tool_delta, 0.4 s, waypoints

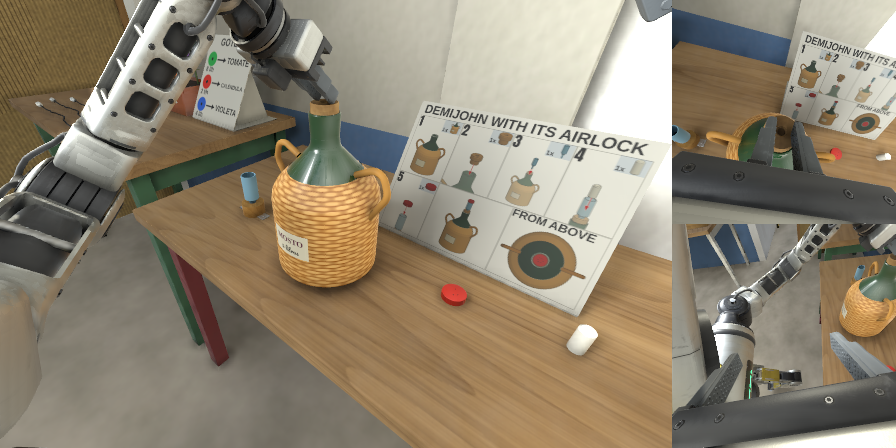R 83 -12 70, -71 61 34, 42 0 91, 110. L -20 100 503, 49 64 59, 77 0 -64, 20. Base. Camera 430, 0 56 83, 100 0 0

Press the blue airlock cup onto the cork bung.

R501501500500500500500 L504501497500497500500 B500500500
